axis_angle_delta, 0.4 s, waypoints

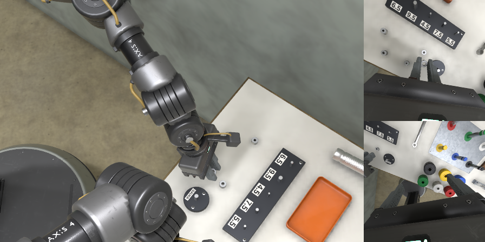R 526 -352 257, 0 0 -100, 0 -100 0, 110. L 632 -113 72, 32 -12 -94, -35 -94 0, 16. Camera 578 -591 1262, -1 45 -89, 100 -1 -2

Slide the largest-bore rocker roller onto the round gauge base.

right position: 0.0 0.0 0.0
left position: -3.5 -4.2 -0.3; rotation: 0.14 0.99 0.00 0.2; gripper: 0.0
